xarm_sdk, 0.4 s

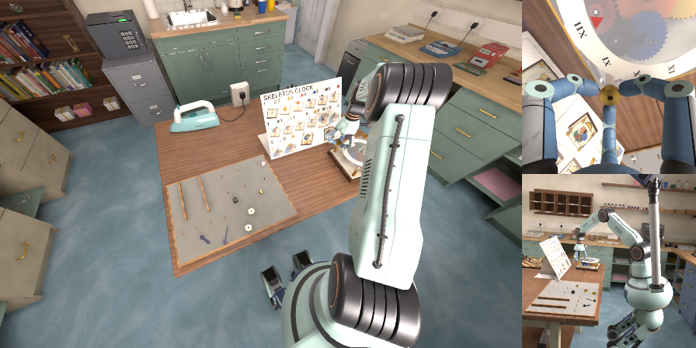R 433 -400 84, 0 -1 -100, -53 85 -1, 28, tips 0 -22 133, 19 11 133, -19 11 133. Base. Head -24 55. Camera 41 181 679, 52 -23 -82, -41 -91 0
arm.set_servo_cartesian([433.4, -399.8, 83.8, -179.7, -0.4, -148.2])
arm.set_gripper_position(169)
arm.move_thumb(0.0, -22.4, 132.7)
arm.move_index(19.2, 10.9, 132.7)
arm.move_middle(-18.8, 11.4, 132.8)
base.move(0.0, 0.0, 0.0)
head.move(-24.1, 55.0)

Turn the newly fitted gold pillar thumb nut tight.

arm.set_servo_cartesian([433.4, -399.7, 83.8, -179.7, -0.4, -162.3])
arm.set_gripper_position(112)
arm.move_thumb(0.0, -15.7, 132.7)
arm.move_index(15.6, 9.2, 131.8)
arm.move_middle(-14.8, 8.4, 132.7)
base.move(0.0, 0.1, 0.0)
head.move(-23.9, 54.9)
